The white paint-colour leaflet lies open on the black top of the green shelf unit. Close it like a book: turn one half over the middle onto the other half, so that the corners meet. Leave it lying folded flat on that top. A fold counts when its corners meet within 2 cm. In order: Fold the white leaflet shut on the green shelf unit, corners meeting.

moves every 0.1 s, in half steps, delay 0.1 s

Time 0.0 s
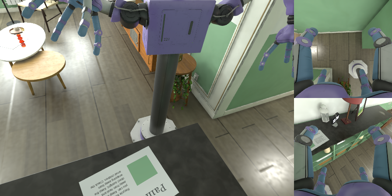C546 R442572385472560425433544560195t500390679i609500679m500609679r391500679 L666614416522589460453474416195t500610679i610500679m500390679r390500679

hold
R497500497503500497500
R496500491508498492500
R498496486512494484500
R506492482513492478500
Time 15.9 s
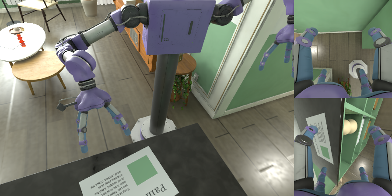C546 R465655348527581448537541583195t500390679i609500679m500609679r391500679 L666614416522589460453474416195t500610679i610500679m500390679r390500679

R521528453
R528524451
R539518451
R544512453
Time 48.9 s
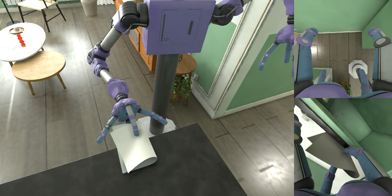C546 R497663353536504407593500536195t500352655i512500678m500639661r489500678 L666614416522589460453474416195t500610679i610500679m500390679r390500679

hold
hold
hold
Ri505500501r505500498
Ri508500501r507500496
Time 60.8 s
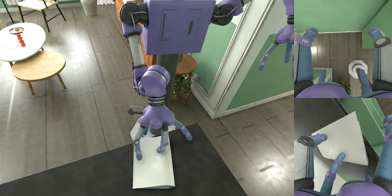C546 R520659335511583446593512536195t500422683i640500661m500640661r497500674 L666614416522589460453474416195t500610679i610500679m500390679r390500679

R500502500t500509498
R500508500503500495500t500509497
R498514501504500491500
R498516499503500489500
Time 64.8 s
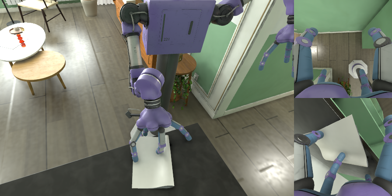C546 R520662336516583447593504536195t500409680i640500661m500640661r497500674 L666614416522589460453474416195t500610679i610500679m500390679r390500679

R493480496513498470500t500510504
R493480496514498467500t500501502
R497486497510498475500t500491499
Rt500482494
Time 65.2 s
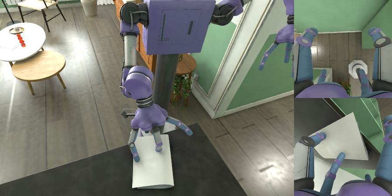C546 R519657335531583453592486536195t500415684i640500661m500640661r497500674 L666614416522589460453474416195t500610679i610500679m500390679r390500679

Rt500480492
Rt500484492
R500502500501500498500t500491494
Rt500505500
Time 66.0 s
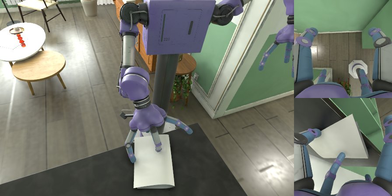C546 R519657335534582455592482536195t500402678i640500661m500639661r497500674 L666614416522589460453474416195t500610679i610500679m500390679r390500679

R502502499t500513506m500482510
Rt500509503m500482509
Rt500502499m500481508
Rt500491495m500481507
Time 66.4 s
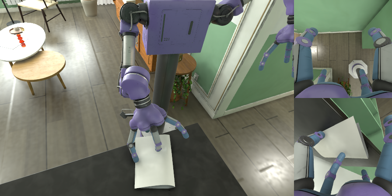C546 R519656335533583454592483536185t500412683i640500661m500617674r497500674 L666614416522589460453474416195t500610679i610500679m500390679r390500679

Rt500482492m500481506
Rt500477491m500481505
Rt500475491m500480504
Rt500498501m500480503
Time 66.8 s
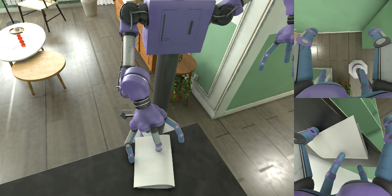C546 R519657335534582455592482536182t500392674i640500661m500594681r497500674 L666614416522589460453474416195t500610679i610500679m500390679r390500679

Rt500511505m500480501
Rt500516506m500480500
Rt500513504m500480499
Rt500511505m500481498
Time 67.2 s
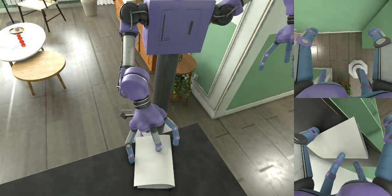C546 R519657335534582455592482536152t500397677i640500661m500569683r497500674 L666614416522589460453474416195t500610679i610500679m500390679r390500679

Rt500508505m500482498
Rt500504504m500484498
Rt500495500m500486498
Rt500488496m500486498
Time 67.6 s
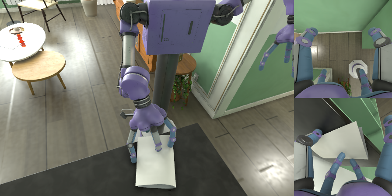C546 R519656335533583454592483536125t500403682i640500661m500547681r497500674 L666614416522589460453474416195t500610679i610500679m500390679r390500679

Rt500482492
Rt500485492
Rt500490492
Rt500507501m500499500
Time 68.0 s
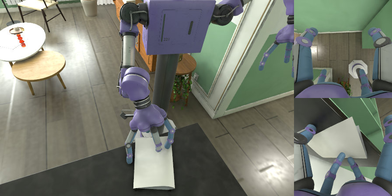C546 R519657335534582455592482536131t500385674i640500661m500536679r497500674 L666614416522589460453474416195t500610679i610500679m500390679r390500679

Rt500514505m500499500
Rt500514506
Rt500508504
R502506499498500507500t500506504
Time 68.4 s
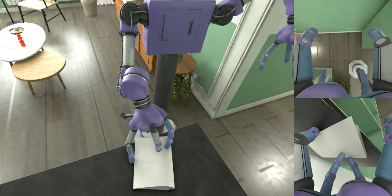C546 R519657335534582455592482536119t500397678i640500661m500535679r497500674 L666614416522589460453474416195t500610679i610500679m500390679r390500679

R502514501494500516500t500503503
R505520503492500523500t500499502
R505522503492500523500t500494499
R505522503492500519500t500491496
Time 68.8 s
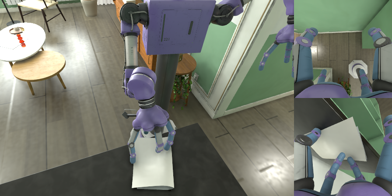C546 R519660335524584451593495537117t500398681i640500661m500535679r497500674 L666614416522589460453474416195t500610679i610500679m500390679r390500679

R503520503495502514500t500496497
R501516502498502509500t500504499
Rt500507501m506503502
R497512497t500506501m512506503
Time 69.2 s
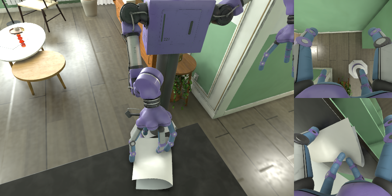C546 R520662336517584448593503536117t500396678i640500661m495532677r497500674 L666614416522589460453474416195t500610679i610500679m500390679r390500679

Rm513507504
Rm513507504
Rm513508504
R498514499501500504500m513509504
R498512499m513510504
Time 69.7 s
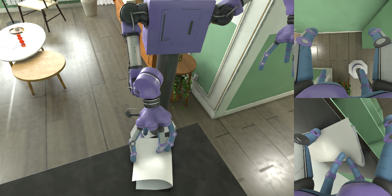C546 R520661336518583448593503536113t500400679i640500661m496533678r497500674 L666614416522589460453474416195t500610679i610500679m500390679r390500679

R498496499502500501500
R497478497504500499500m513511504
R497462497503500497500m513511503
R499454496501500496500m503503500
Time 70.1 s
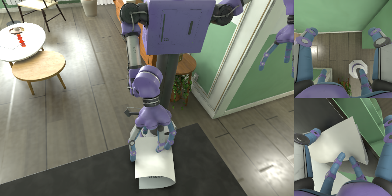C546 R519658336518584449593501536122t500400679i640500661m508541681r497500674 L666614416522589460453474416195t500610679i610500679m500390679r390500679

R499468496m494495498
R499488498m491492497
Rm493493498
Rm496496499
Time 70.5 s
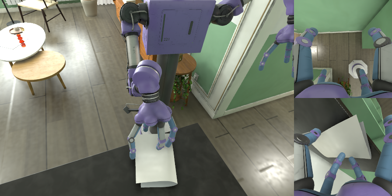C546 R519653335520584449593500536118t500400679i640500661m503538679r497500674 L666614416522589460453474416195t500610679i610500679m500390679r390500679

hold
hold
hold
hold
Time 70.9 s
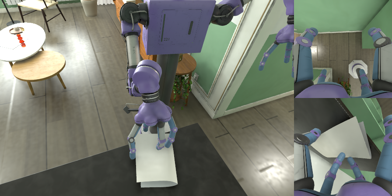C546 R519653335520584449593500536115t500400679i640500661m500535679r497500674 L666614416522589460453474416195t500610679i610500679m500390679r390500679

hold
hold
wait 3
R502506499503500495500
R504512499506500490500
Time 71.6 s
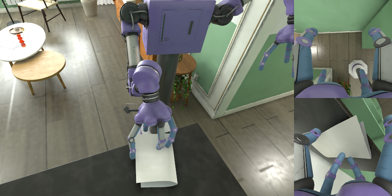C546 R519653335520584449593500536115t500400679i640500661m500535679r497500674 L666614416522589460453474416195t500610679i610500679m500390679r390500679

R511512501504500491500
R519506501502500493500
R525502502
R525500500
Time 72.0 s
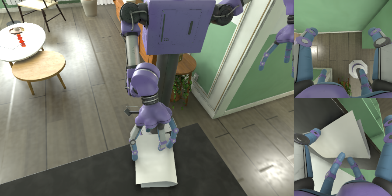C546 R522655335525584451593493536115t500400679i640500661m500535679r497500674 L666614416522589460453474416195t500610679i610500679m500390679r390500679

R516500500
R506500500
hold
hold
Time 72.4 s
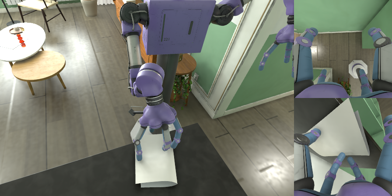C546 R525655335525584451593493536115t500400679i640500661m500535679r497500674 L666614416522589460453474416195t500610679i610500679m500390679r390500679

hold
R497504497498498507500
R495508495495500514500
R499514498493500514500
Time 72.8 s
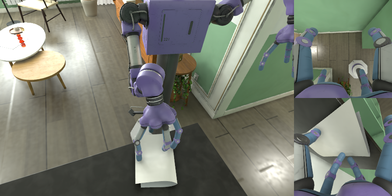C546 R524656335523584451593496537115t500400679i640500661m500535679r497500674 L666614416522589460453474416195t500610679i610500679m500390679r390500679

R504518501495500514500
R506522500497500511500
R506522500496500507500
R504522501495500505500
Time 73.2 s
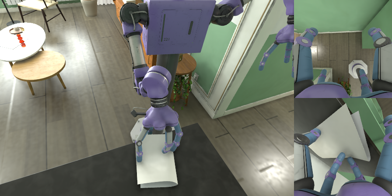C546 R525660335515584448593506537115t500400679i640500661m500535679r497500674 L666614416522589460453474416195t500610679i610500679m500390679r390500679

R504518501497500505500
Rm502501501
R499512498m506505503
R498510499501502502500m510507504
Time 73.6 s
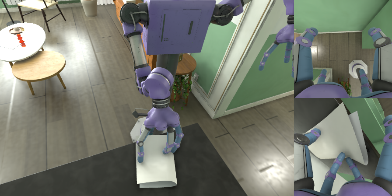C546 R526661335514583446593508537112t500400679i640500661m496531677r497500674 L666614416522589460453474416195t500610679i610500679m500390679r390500679

Rm513508504
Rm513510504
Rm513512504
Rm513513504
R498510499m513514504
R497494497504500499500m513515504
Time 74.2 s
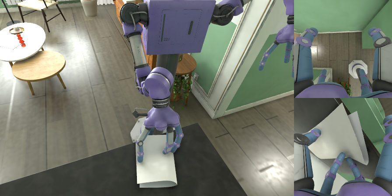C546 R526661335514583446593508536113t500400679i640500661m497532677r497500674 L666614416522589460453474416195t500610679i610500679m500390679r390500679

R495474495505500495500m513515504
R495462489504500493500m511512503
R495458481506500490500m499500501
R495470466504498491500m492492499
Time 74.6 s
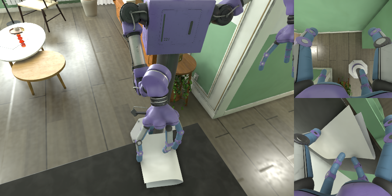C546 R525655333517584448593503536127t500400679i640500661m511546681r497500674 L666614416522589460453474416195t500610679i610500679m500390679r390500679

R495484456502498493500m490490498
R498494469m494492498
hold
Rm499498499
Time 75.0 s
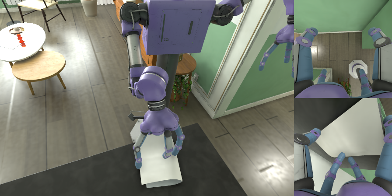C546 R525652327521584450593498537117t500400679i640500661m501536679r497500674 L666614416522589460453474416195t500610679i610500679m500390679r390500679

hold
hold
R500500500
hold
